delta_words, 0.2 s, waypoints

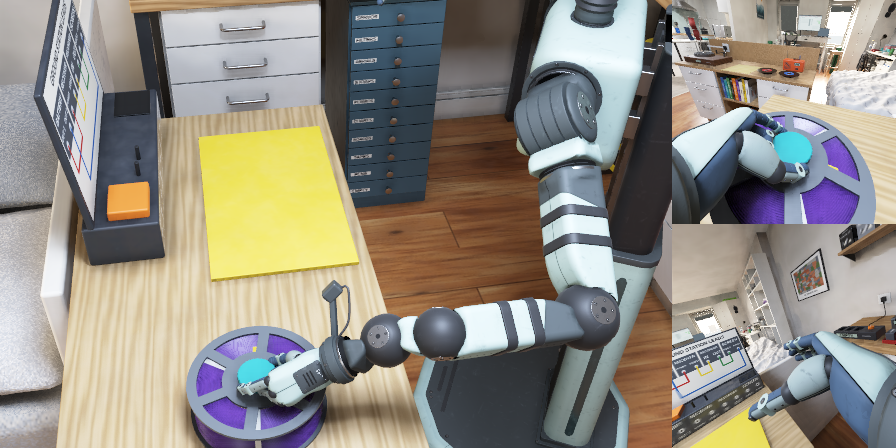R 65 685 1504, -75 27 -61, -66 -21 72, 81, tips 13 -10 103, 18 89 104, 3 90 105, -11 90 102. L -97 897 704, -60 62 51, 65 0 76, 32, tips 12 -10 104, 13 -71 106, 5 -38 53, -8 -36 47. Base. Camera 974, 1 66 75, 100 -1 0

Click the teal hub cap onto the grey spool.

R right 0 L down 1 tipaway 0 open 5t500504500i500496500m500500500r500500500 B500500500
